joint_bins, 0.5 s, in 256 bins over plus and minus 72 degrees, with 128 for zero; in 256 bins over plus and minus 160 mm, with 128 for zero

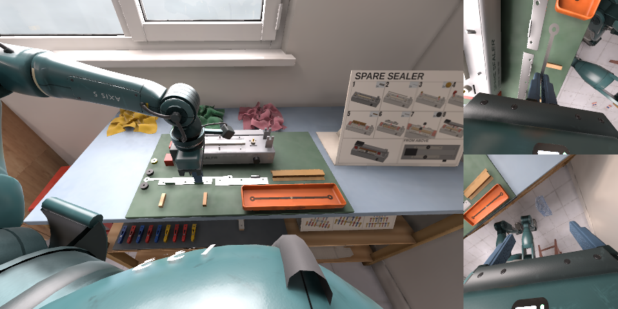R joints 143 70 -107 109 -61 115 -137, 336 -341 305, 0 1 -100, 0 -100 -1, 110. L joints 117 53 -119 131 -82 74 2, 340 195 80, 0 -1 -100, -94 -34 0, 5. Torso joints 247. Base. Head 18 45. Camera 107 25 437, 67 22 -71, 31 -95 0

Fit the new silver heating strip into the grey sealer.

128 128 128 128 128 128 128 255 122 104 134 78 141 132 102 0 128 128 128 128 128 128
